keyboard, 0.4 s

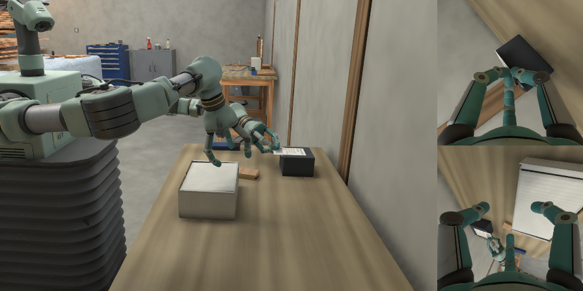R 40 330 930, 32 93 19, -84 18 51, 80, tips 0 -48 147, 42 24 147, -41 24 146. L 212 423 1254, 61 37 -70, -25 93 28, 0, tips 0 9 146, 6 -5 146, -5 -5 146. Base. Camera 503, 0 31 95, 100 -1 0

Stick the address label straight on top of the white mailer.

L> a8 r32 w1 k4 q1 j1 x1
